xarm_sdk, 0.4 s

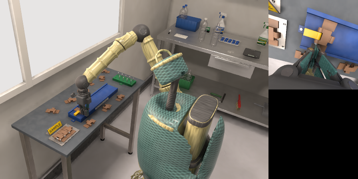R 568 102 52, -5 0 -100, 2 -100 0, 0. Base. Camera -268 1087 1100, 38 -75 -55, -86 -50 9
arm.set_servo_cartesian([568.5, 102.2, 52.1, -179.8, 2.8, 1.0])
arm.set_gripper_position(0)
base.move(0.0, 0.0, 0.0)

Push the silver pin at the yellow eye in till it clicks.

arm.set_servo_cartesian([557.4, 101.8, 57.3, -179.7, 2.1, 1.5])
arm.set_gripper_position(1)
base.move(0.2, 0.0, 0.0)
